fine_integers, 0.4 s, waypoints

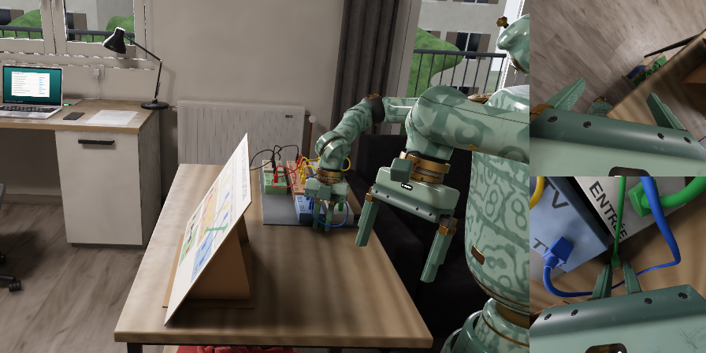R 505 -165 24, 8 22 -97, -94 33 0, 21. L 503 344 237, 20 15 -97, 57 -82 -1, 110. Base. Camera 747 932 582, -7 -93 -36, -100 5 6
50456,-16478,2356,-17065,23986,1972,2084,50331,34363,23679,-28924,-9104,-3672,11000,0,0,0

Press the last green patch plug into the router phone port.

50293,-17060,2458,-16825,23678,2392,2084,50357,34361,23670,-28926,-9105,-3673,11000,-14,2,0
